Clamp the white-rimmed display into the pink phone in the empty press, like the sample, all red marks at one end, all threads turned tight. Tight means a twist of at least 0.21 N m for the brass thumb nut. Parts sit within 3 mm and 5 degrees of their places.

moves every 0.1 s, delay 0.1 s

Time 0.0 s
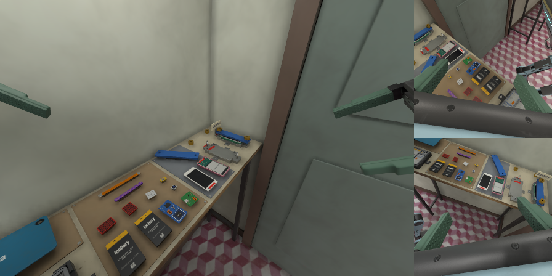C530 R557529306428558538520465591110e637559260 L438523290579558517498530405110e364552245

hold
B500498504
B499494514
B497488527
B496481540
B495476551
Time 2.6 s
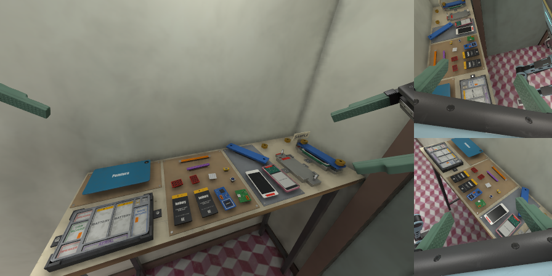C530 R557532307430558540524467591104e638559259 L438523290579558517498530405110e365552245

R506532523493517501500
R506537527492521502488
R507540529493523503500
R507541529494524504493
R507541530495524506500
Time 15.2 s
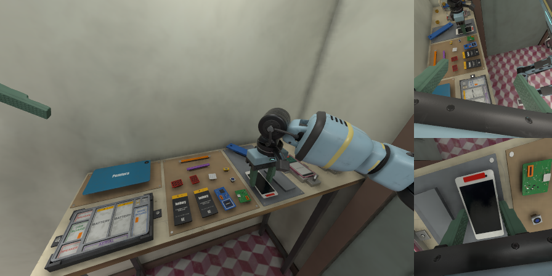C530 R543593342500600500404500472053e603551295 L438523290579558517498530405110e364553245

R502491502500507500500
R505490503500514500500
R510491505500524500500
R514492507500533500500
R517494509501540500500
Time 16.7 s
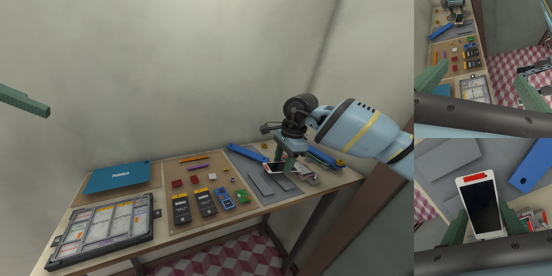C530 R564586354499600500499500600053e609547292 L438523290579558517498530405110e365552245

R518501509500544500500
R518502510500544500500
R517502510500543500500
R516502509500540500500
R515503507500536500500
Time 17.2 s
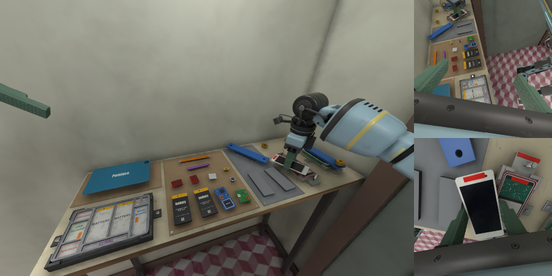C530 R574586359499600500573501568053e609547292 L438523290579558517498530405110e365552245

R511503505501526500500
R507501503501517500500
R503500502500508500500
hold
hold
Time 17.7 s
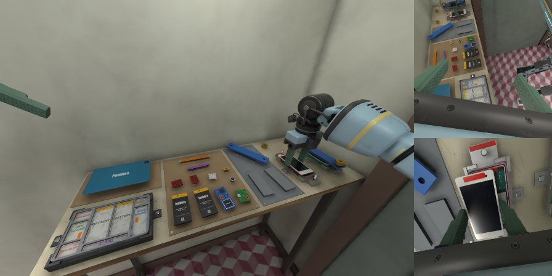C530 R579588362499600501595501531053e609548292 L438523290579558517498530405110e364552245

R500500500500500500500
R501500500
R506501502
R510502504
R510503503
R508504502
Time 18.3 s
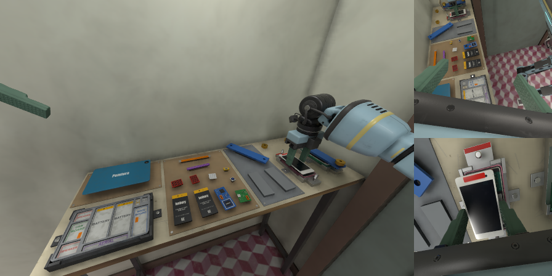C530 R581588363499600501595501531053e609548292 L438523290579558517498530405110e365552245

R505505502
R502506501
R500506500
R500505500
R500503500
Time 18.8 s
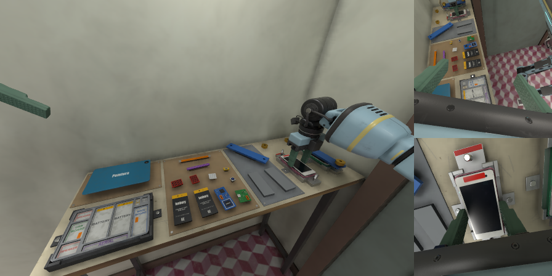C530 R583591364499600501595501531053e610549291 L438523290579558517498530405110e365552245

hold
hold
R500501500500500500511
hold
hold
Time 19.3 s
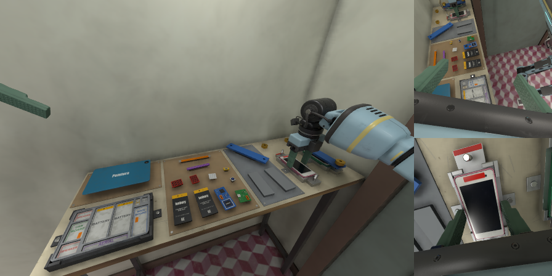C530 R583591364499600501595501531064e610549291 L438523290579558517498530405110e365552245

hold
R500497500
R500494500e500495500
R496489502502498502500e502492498
R490484504505496506500
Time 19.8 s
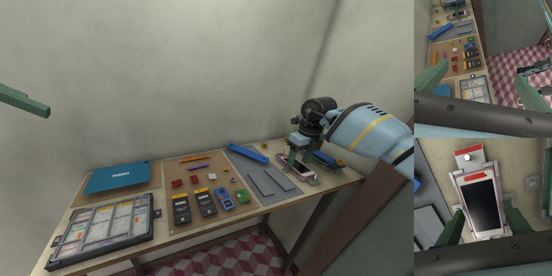C530 R583590364498600501595501532064e610549291 L438523290579558517498530405110e364552245

R479481509510492511495
R465482516518486517500
R454486521525482521493
R448488524531481522500
R448490523534482521500
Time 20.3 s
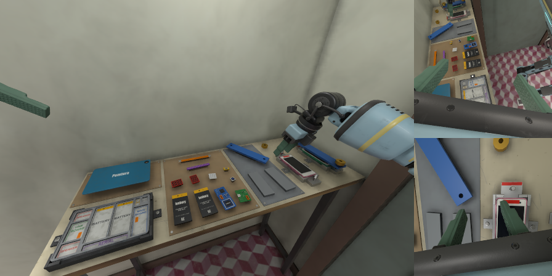C530 R566581371468591527583513555056e614549288 L438522290580558517498530405110e365552245

R451492521534484519500
R461495517528488515500
R473498512520492510500
R484499506512496506500
R494500502
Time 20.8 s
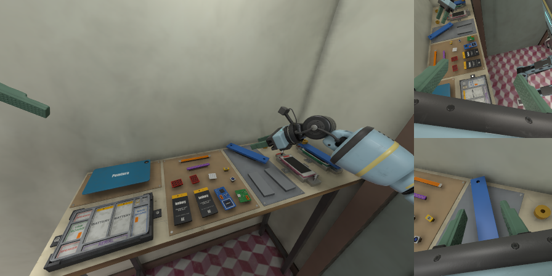C530 R545577379437557553565501576056e617562284 L438523290579558517498530405110e365552245

hold
hold
hold
hold
R498503501501499500500
R495507503
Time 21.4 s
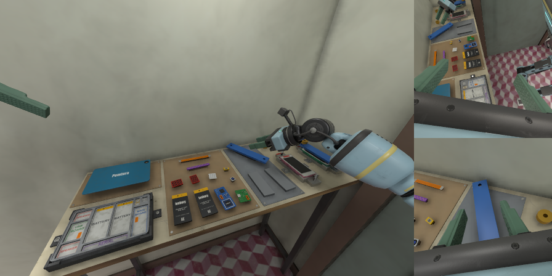C530 R545577380436555554565500576056e617563284 L438522290579558517498530405110e365552245

R491512506
R489516508
R489518508500499501500
R491518507
R494515504
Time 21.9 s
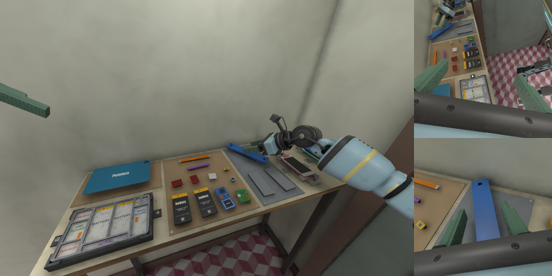C530 R540585383435554554564500577056e613567286 L438523290579558517498530405110e365552245

R497511502
R498507501
R499504500
hold
hold
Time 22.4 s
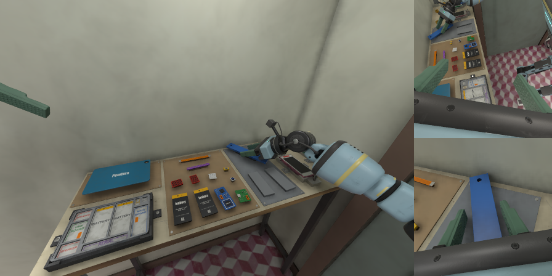C530 R538589384435554554564500577056e611569287 L438522290579558517498530405110e365552245

R501500500500500500478
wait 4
R500500500500500500492
hold
hold
R500498499
R501495498
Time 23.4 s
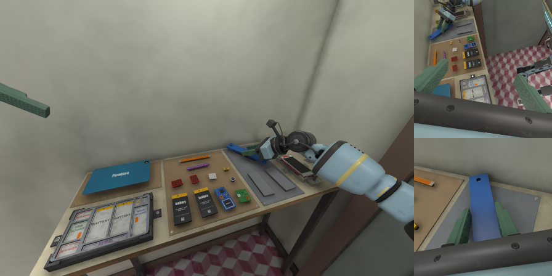C530 R538589384435554554564500577039e611569287 L438523290579558517498530405110e365552245

R507489494499503499500
R515485489499507499500
R528485482498512499500
R538486476498517499500
R544489473499520499500
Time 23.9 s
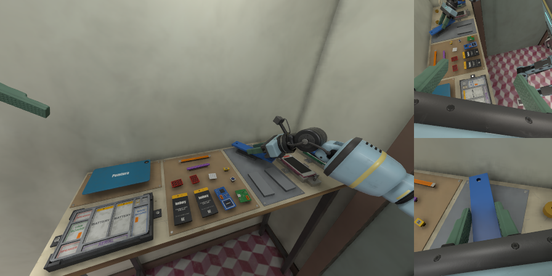C530 R545584379442556559572501570039e619566282 L438523290580558517498530405110e365552245

R546492471500521500500
R545495472501521501500
R540498475502519501500
R529501482502513501500
R518501489502508501500
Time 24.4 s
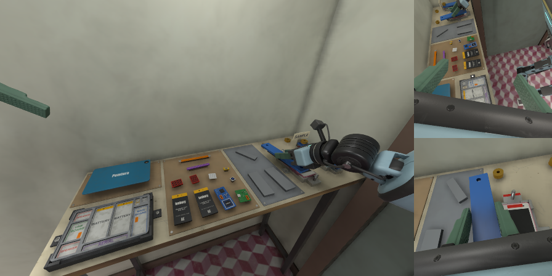C530 R569580365468555577592500538039e635560263 L438522290580558517498530405110e364552245

R508501495501504501500
hold
hold
R500500500
R502500501
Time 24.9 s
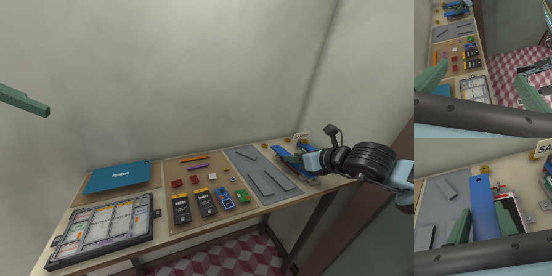C530 R574581362473554580595501531039e638559258 L438523290579558517498530405110e365552245

R512501504
R521501506e504494493
R520502506e503493495
R514502505500500499500
R508503503
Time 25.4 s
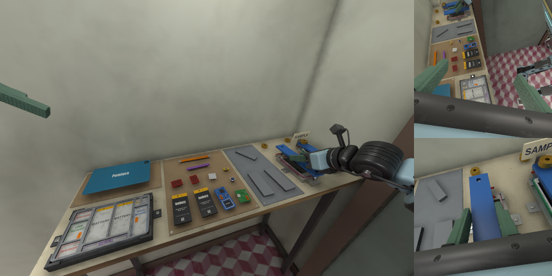C530 R581582364473554580595501531039e639558257 L438523290579558517498530405110e364552245

R504503501
R502506500
R501508500
R500508500
R499507500
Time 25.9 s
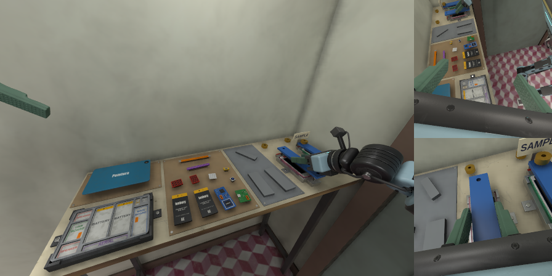C530 R583585365474554580595500531039e639558256 L438523290579558517498530405110e364552245

R499507500
R500506500
R500503500
R500501500
hold
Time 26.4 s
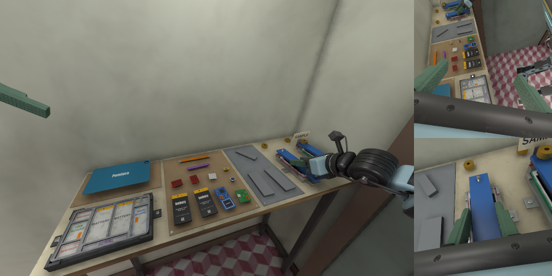C530 R583588365474554580595500531039e639559256 L438523290579558517498530405110e365552245

hold
R500500500500500500513
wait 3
R500499500
R500496500
R501491498500499498500
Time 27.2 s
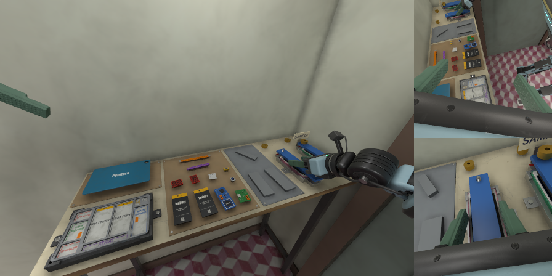C530 R583588365474554580595500531052e639559256 L438523290579558517498530405110e365552245

R501486496500497495500
R502483493500493490497
R503485488499488482500
R505487482498483475500
R506489478498478470500
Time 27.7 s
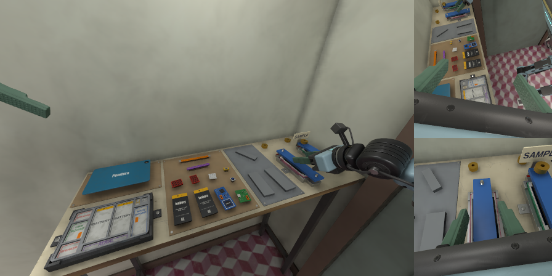C530 R584581362474558577590485541049e640556255 L438523290579558517498530405110e365552245

R507492476498474468497
R506494475498472469500
R506496476497471470500
R506497476497470471500
R507499476496471473500
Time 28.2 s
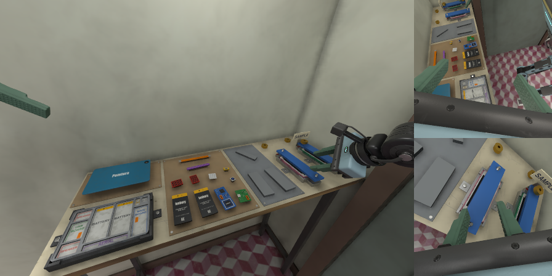C530 R587576349479573564540447574046e642551251 L438523290580558517498530405110e365552245

R506500479496473476500
R504502484497477482500
R503502489498484489500
R502501494499492494500
R501500497499497497500
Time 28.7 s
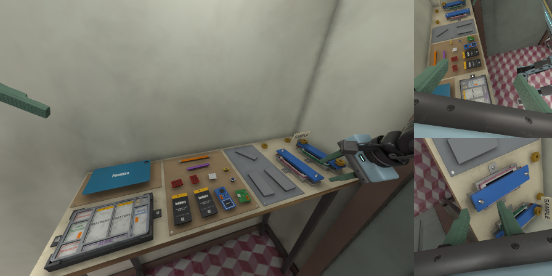C530 R590577339483584552482445582046e643550249 L438523290580558517498530405110e365552245

hold
hold
B501500500
B508502500
B521504500
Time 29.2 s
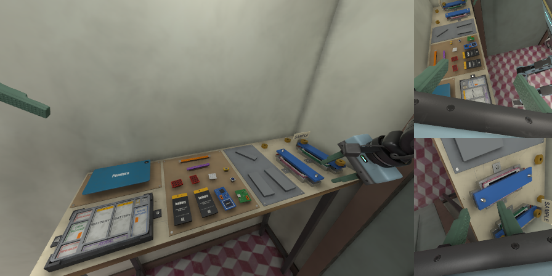C530 R591577338484584551479446582046e643550249 L438523290579558517498530405110e364552245

B536507500
B548509500
B555510500
B556510500
R500500500 B553510499
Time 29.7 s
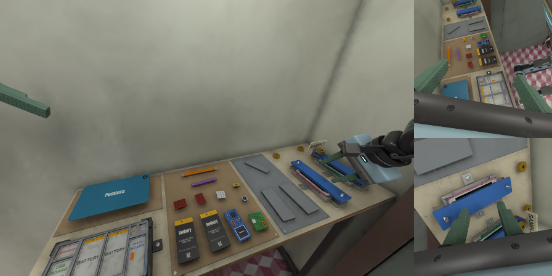C530 R591577338484584551479446582046e644550245 L438523290579558517499530405110e366552242

B545508499
B533506500
B519503501
hold
hold
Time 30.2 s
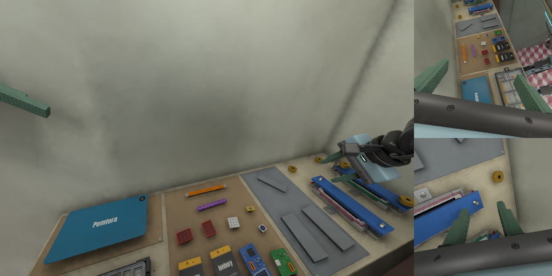C530 R591577338484585551479447582046e643549248 L438523290580558517498530405110e365552244

hold
hold
hold
hold
hold
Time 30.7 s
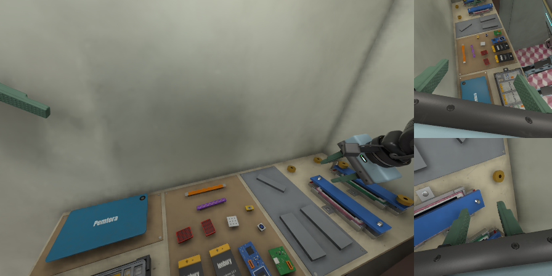C530 R591577338484584551479446582046e643550249 L438523290579558517498530405110e365552245

R499500502500497498500
R497501505499492494497
R494503509497484489500
R492504513496477485500
R490504517495470483500
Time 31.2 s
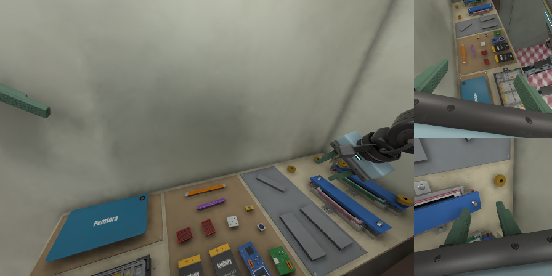C530 R589577341485587546459452577043e641551254 L438523290579558517498530405110e365552245

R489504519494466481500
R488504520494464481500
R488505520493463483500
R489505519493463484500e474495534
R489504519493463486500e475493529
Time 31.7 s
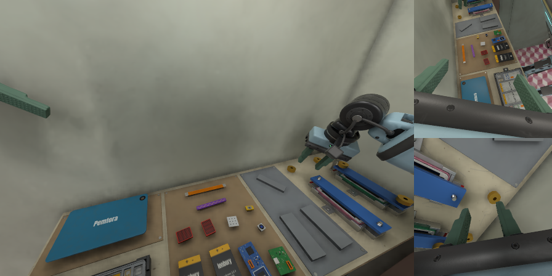C530 R583580351491596528408481535043e630553273 L438523290579558517498530405110e365552245

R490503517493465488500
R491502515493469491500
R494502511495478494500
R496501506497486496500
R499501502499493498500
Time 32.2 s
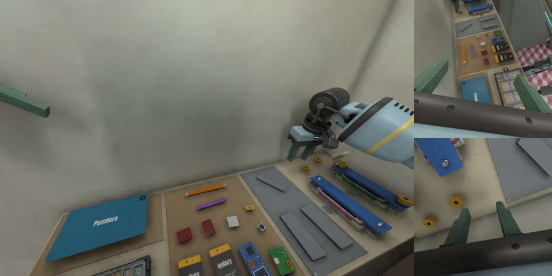C530 R578581359497599514401499483043e617549286 L438522290579558517498530405110e365552245

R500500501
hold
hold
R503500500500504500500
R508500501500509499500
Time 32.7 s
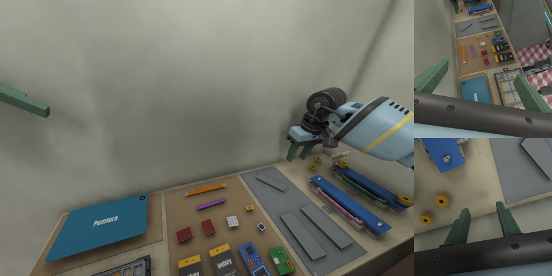C530 R578581359497599514402500480043e615549287 L438522290579558517498530405110e365552245

R516500501501517499500
R521500501502524499500
R526500501502530499500
R528501502503532499500
R528503502504530499500
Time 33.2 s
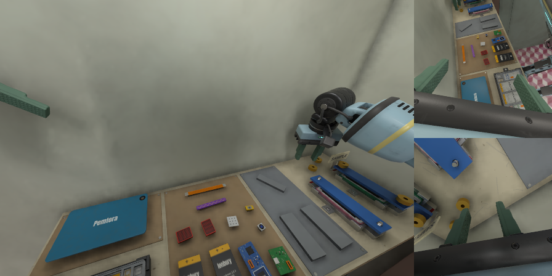C530 R588582360505599515402502521043e618549285 L438522290579558517498530405110e365552245

R525506502504527500500
R517511501503520500500
R511517501501512499500
R505520500501506499500
R501519500
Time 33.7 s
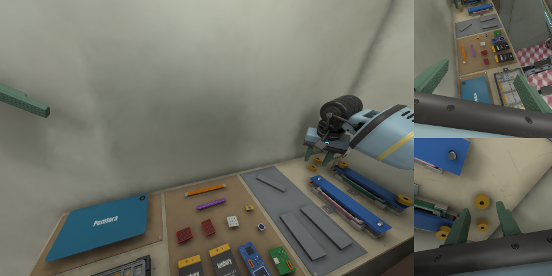C530 R598587361512598517417501556043e620551283 L438522290579558517498530405110e365552245

R500515500
R500511500
R500507500
R500504500500499500479
hold
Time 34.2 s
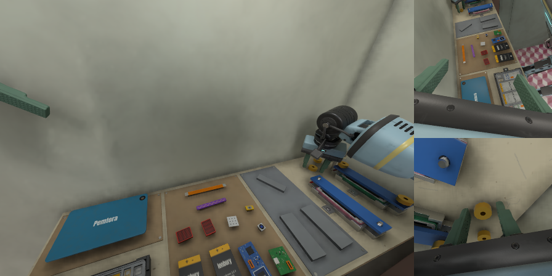C530 R598594361512598517417500556041e621554282 L438522290579558517498530405110e365552245

hold
hold
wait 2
R500496500500500500490
R500492500
R499486498
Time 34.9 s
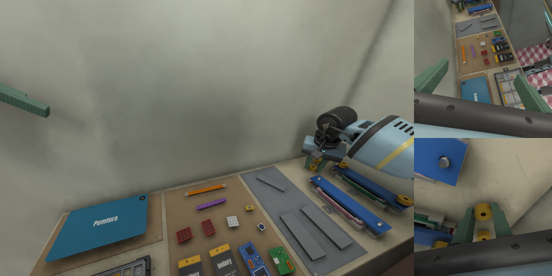C530 R598594361512598517417500556028e621554282 L438522290579558517498530405110e365552245

R499481495500498501500
R500478485499492501500
R501479475498487500500
R501482464498481500500
R501486455498476501500
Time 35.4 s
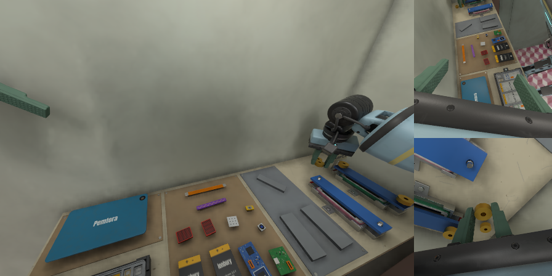C530 R598584355510598518412501547028e625551278 L438522290580558517498530405110e365552245

R501490450499474501500
R501493449499474501500
R501496449499473501500
R501499449500473501500
R500502453501475501500
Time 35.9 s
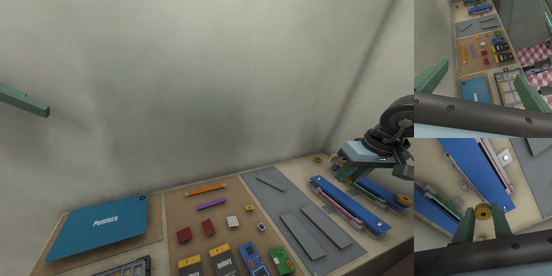C530 R600579326500598520400501496028e642548251 L438522290580558517498530405110e365552245

R500504459500478501500
R500504471500484500500
R500503482500490500500
R500502492
hold
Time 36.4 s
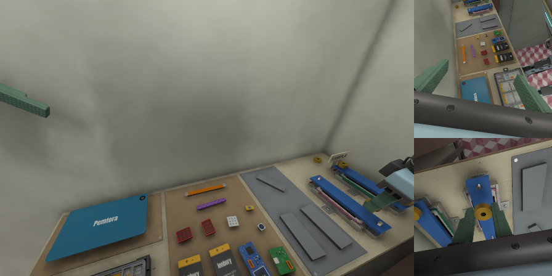C530 R600580310494598520406501467028e646546237 L438522290580558517498530405110e365552245

R500500500500500500500
hold
R501500499
R503501493
R505502488
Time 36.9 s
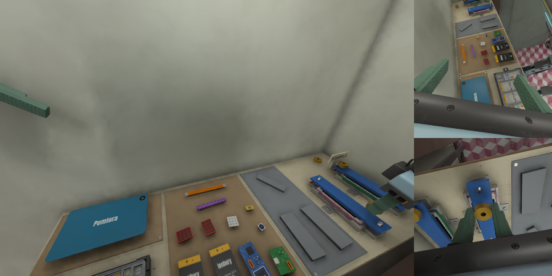C530 R600580309493598520406501466028e646546236 L438522290579558517498530405110e365552245

R505503488501500500500
R503504491
R502506495
R501506497
R501505499
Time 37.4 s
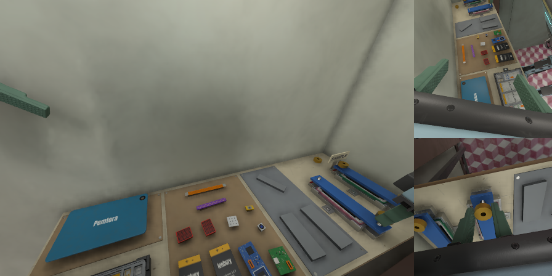C530 R602583304493598521406501466028e647544229 L438522290580558517498530405110e365552245

R500504500
R500503500
R500503500
hold
R500500500
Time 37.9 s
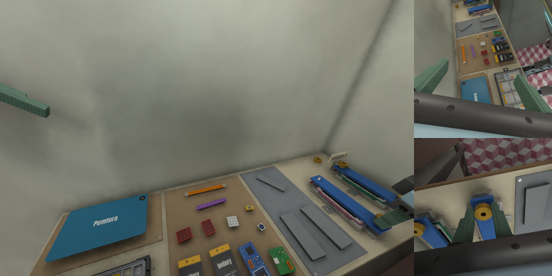C530 R602585304493598521406501466028e647544228 L438522290579558517498530405110e365552245

hold
hold
R500500500500500500510
R500500500500500500508
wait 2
R500501500497500499500
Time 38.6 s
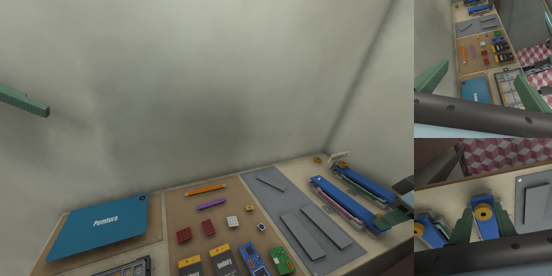C530 R602585304493598521406501466036e647544228 L438522290579558517498530405110e365552245

R499502500491499497500
R499503501487498496500
R499504501486498496500
R500503500489498496500
hold
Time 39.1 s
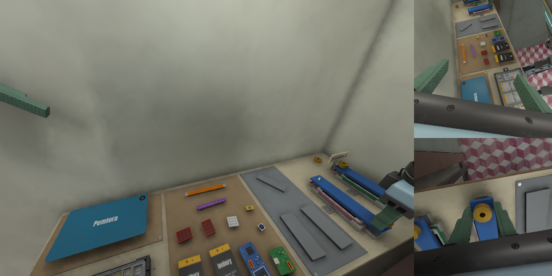C530 R602586304499600502407500463036e646547239 L438522290579558517498530405110e365552245

R500500499499513500487
R500500499500537500500
R500500500501552500500
R500500501501557500500
R500500500500558500500
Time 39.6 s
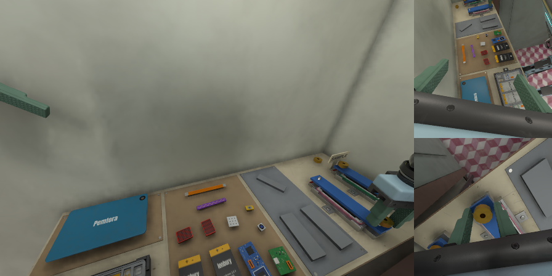C530 R602586304500600500402500518036e645548242 L438522290579558517498530405110e365552245

R500500500500559500500
R500500500500558500500
R500500500500558500500
R500500500500558500492
R500500500500559499500
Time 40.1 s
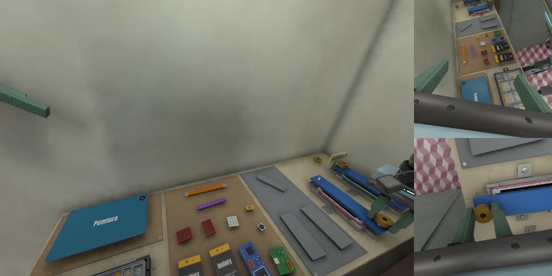C530 R602586304500600500471500596028e645548242 L438522290579558517498530405110e365552245

R500500499500559499500e501498499
R500500499500558500500
R500500499500558500500
R500500499500558500500
R500500499500558499500
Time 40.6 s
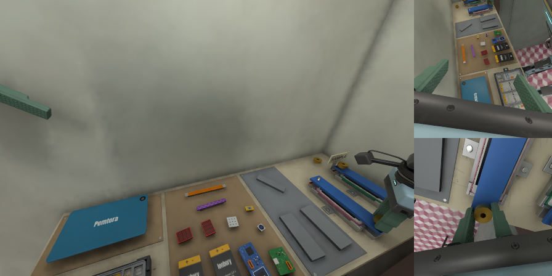C530 R602587304499600500579501561028e645548242 L438523290579558517498530405110e364553245

R500500498500558499500
R500500498500559500500
R499500498500558500500
R499500498500558500500
R499499498500559500500
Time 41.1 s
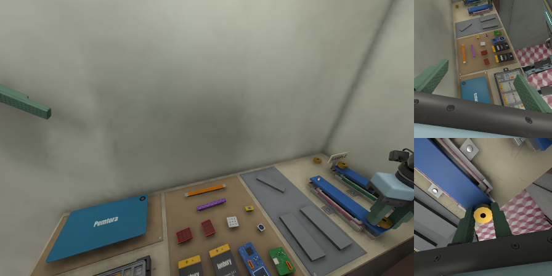C530 R602587304500600500595500467028e645548242 L438523290579558517498530405110e364553245

R499499498500559500500
R499499498500558500500
R499499498500558500500
R499499499500558500500
R498499499500559500500
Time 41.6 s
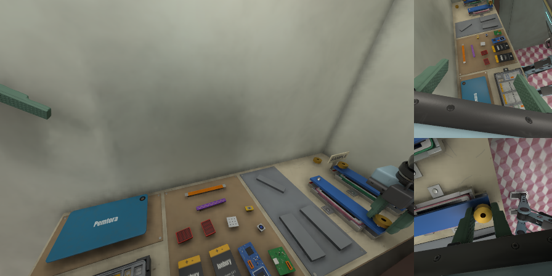C530 R602587304500600500503500400028e645549242 L438523290579558517498530405110e364553245

R498499499500559500500e500497500 Le499500500
R498499499500545500500
R499499499500522500500
hold
hold
